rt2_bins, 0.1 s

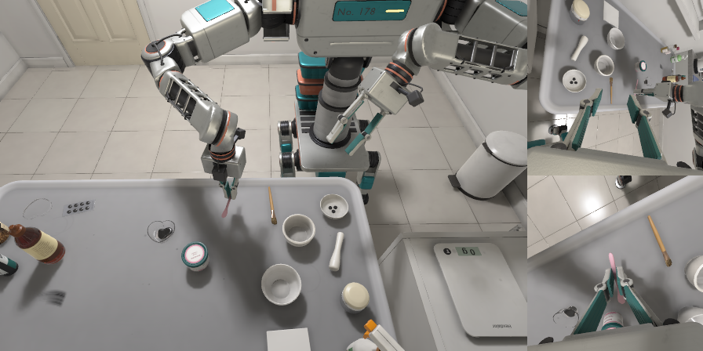R 546 -410 79, 1 0 -100, 22 98 0, 7. L 512 -110 254, 40 -57 -72, -13 -81 57, 54. Camera 1015 -304 790, -60 -1 -80, 0 100 -1

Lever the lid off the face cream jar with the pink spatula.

0 123 136 131 128 129 132 245 128 119 119 107 137 118 206
